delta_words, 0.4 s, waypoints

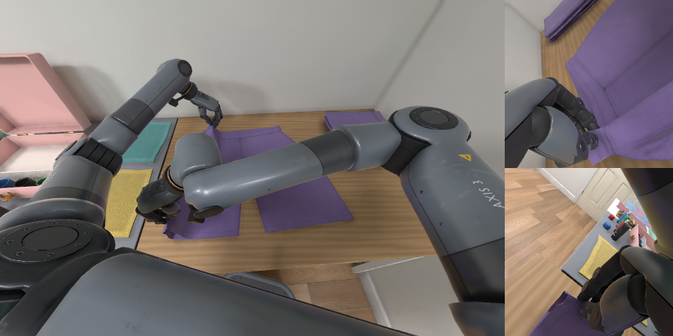R -209 403 160, -8 100 0, -99 -8 -12, 0, tips 16 44 120, 24 56 125, 6 57 126, -13 49 121. L -171 445 587, -5 100 6, -99 -5 -13, 0, tips 17 -45 121, 25 -59 125, 6 -57 124, -13 -52 121. Base. Head 14 52. Camera 517, 0 79 61, 100 0 0

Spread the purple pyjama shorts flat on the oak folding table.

R right 33 up 31 away 4 tipleft 2t506528484i498476488m500485493r500500500 L right 18 up 17 away 3 tipaway 1 tipleft 2t505471483i498523489m500511495r500500500 B500500500 E500500
